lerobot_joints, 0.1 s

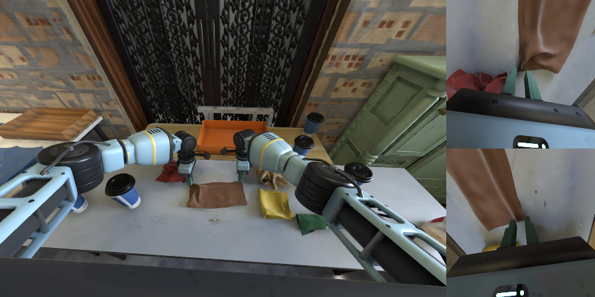R joints 87 -1 -80 36 76 -87 -53, 560 -55 39, -22 1 -98, 98 -1 -22, 18. L joints 95 22 -102 64 93 -77 -49, 533 176 40, -21 0 -98, -98 1 21, 18. Torso joints 461. Base. Head 3 45. Camera 161 5 630, 71 4 -71, 5 -100 0
{"right_j1.pos": 86.5, "right_j2.pos": -1.3, "right_j3.pos": -80.5, "right_j4.pos": 35.5, "right_j5.pos": 76.3, "right_j6.pos": -86.6, "right_j7.pos": -53.1, "right_grip.pos": 16, "left_j1.pos": 94.7, "left_j2.pos": 22.4, "left_j3.pos": -102.0, "left_j4.pos": 64.1, "left_j5.pos": 93.1, "left_j6.pos": -77.0, "left_j7.pos": -48.7, "left_grip.pos": 16, "t1.pos": 460.7, "forward.pos": 0.0, "left.pos": 0.0, "turn_left.pos": 0.0, "pan.pos": 3.1, "tilt.pos": 45.0}

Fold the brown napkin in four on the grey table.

{"right_j1.pos": 89.0, "right_j2.pos": 3.7, "right_j3.pos": -82.0, "right_j4.pos": 46.2, "right_j5.pos": 77.5, "right_j6.pos": -87.9, "right_j7.pos": -47.4, "right_grip.pos": 16, "left_j1.pos": 98.3, "left_j2.pos": 25.6, "left_j3.pos": -102.9, "left_j4.pos": 70.2, "left_j5.pos": 93.1, "left_j6.pos": -76.9, "left_j7.pos": -45.8, "left_grip.pos": 16, "t1.pos": 459.4, "forward.pos": 0.0, "left.pos": -0.1, "turn_left.pos": 0.0, "pan.pos": 3.1, "tilt.pos": 45.0}
